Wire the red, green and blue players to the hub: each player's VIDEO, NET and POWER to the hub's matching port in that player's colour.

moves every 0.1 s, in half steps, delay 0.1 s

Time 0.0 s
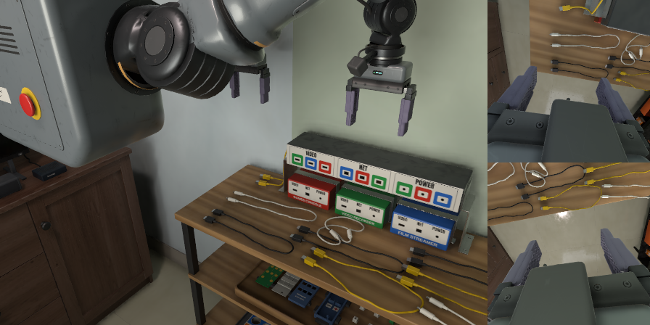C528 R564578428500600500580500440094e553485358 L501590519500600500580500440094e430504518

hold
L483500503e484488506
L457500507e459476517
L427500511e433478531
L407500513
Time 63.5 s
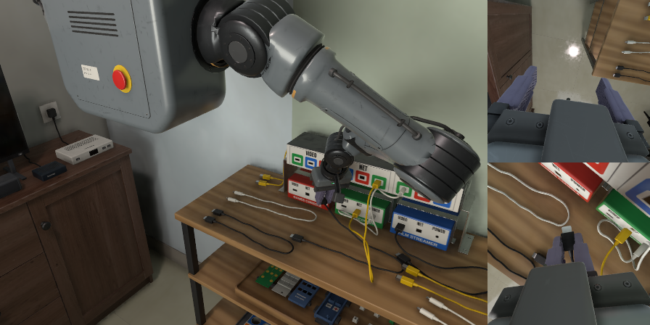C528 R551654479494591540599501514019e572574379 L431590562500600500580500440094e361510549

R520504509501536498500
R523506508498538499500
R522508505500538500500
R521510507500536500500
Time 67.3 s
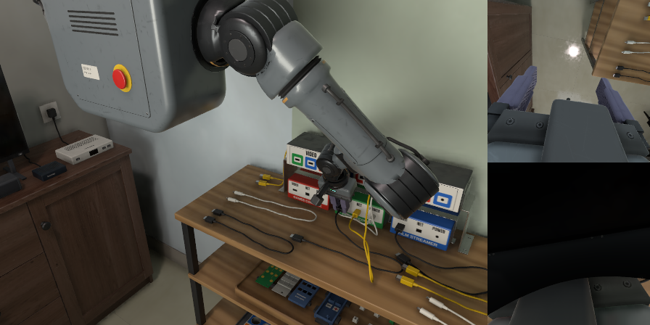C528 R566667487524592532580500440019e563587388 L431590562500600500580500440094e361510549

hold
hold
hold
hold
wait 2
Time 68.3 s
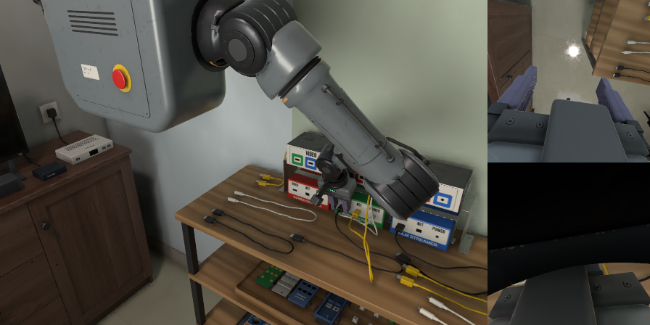C528 R566666487524592532580500440029e563587387 L431590562500600500580500440094e361510549

R457442494499480502500
R448444509500472500500
R442456522500466500500
R439464527500464500500
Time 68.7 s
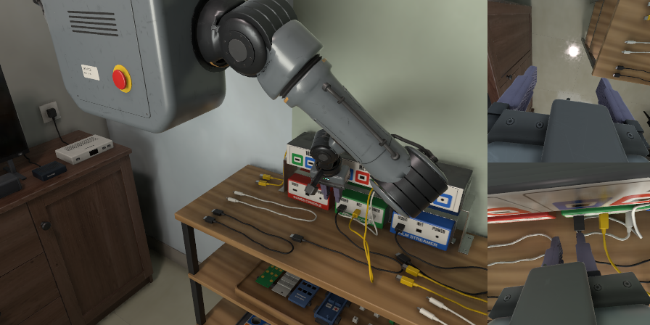C528 R557654485519592535587501451024e565585386 L431590562500600500580500440094e361510549

R441466528500464500500
R442466526500462500500
R442468526499462502500
R442468526499462502500
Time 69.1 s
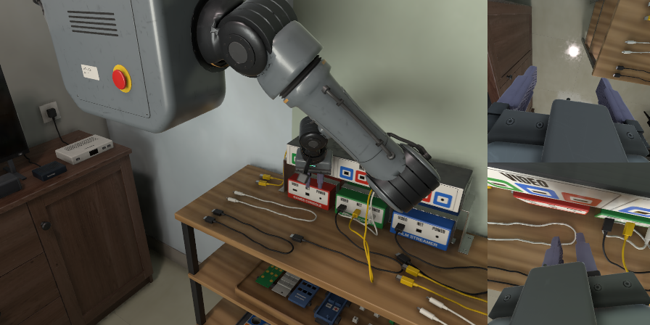C528 R544646491509592539597500477024e565586392 L431590562500600500580500440094e361510549

R441468528500464500500e506500549
R442472526500464500500e517486554
R442480526500464500500e525476555
R443490525500462500500e516482551
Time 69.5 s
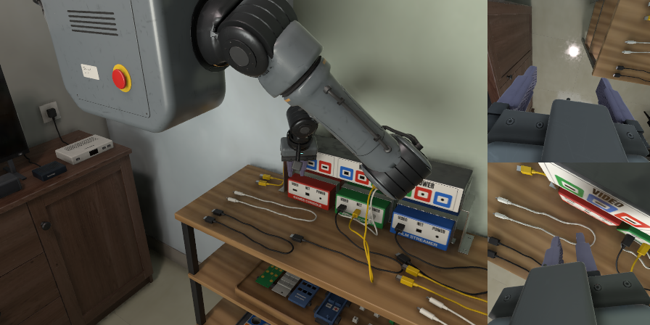C528 R531640497498592540600501505024e567586403 L431590562500600500580500440094e361510549

R441500524499462502500e499498546
R440510526499464502500e488510541
R441518524502464501500
R441526524502462501500
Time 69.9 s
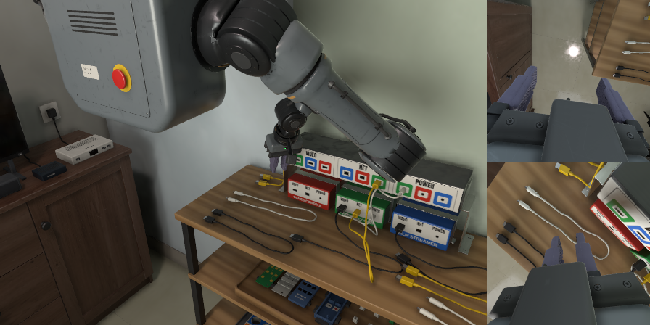C528 R518639502486592538595501533024e567585414 L431590562500600500580500440094e361510549

R441534524500462500500
R443538525500464500500
R444538523502464501500
R444538523502464501500
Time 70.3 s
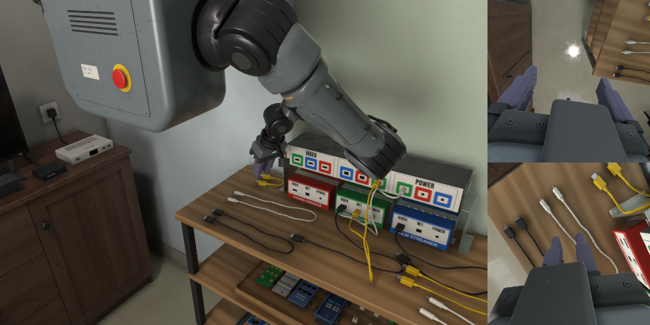C528 R505646508476591533582501558024e562588423 L431590562500600500580500440094e361510549

R444538523500464500500
R441538524500464500500
R444538523500464500500
R451534517500468500500
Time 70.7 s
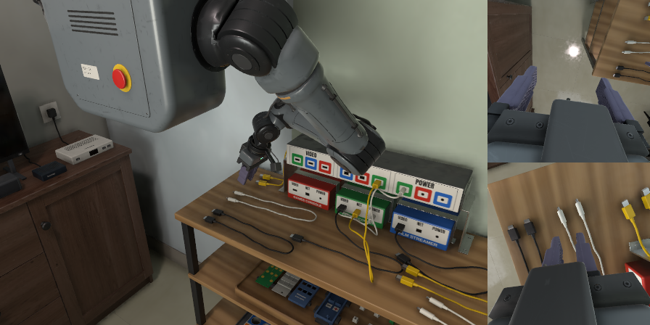C528 R493655513468591525562501578024e555590433 L431590562500600500580500440094e361510549

R463526514502476501500
R478516510502484501500
R492506503
hold
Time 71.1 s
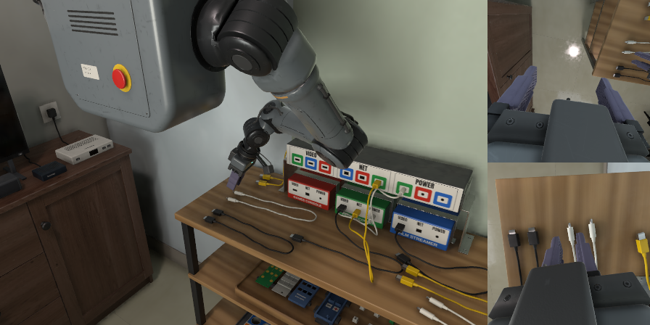C528 R484661516463591519546500589024e549591440 L431590562500600500580500440094e361510549

R501500498
hold
hold
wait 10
R497524503498502499500
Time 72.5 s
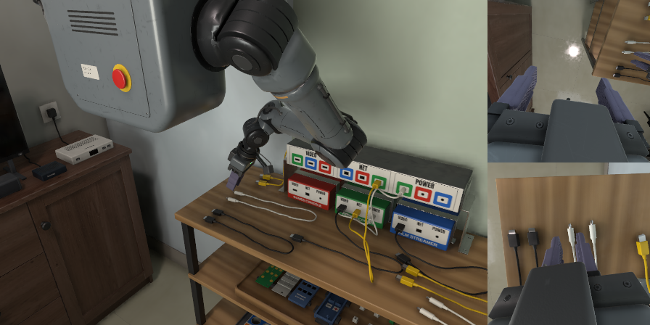C528 R484661516463591519546500589024e549591440 L431590562500600500580500440094e361510549

R496546505
R494552504501504498500
R497548503
R499540502
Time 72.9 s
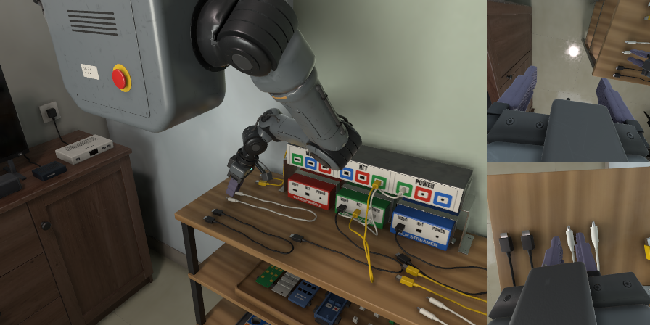C528 R483669517464591519547500588024e546593441 L431590562500600500580500440094e361510549

R501528503
R502516501
hold
hold
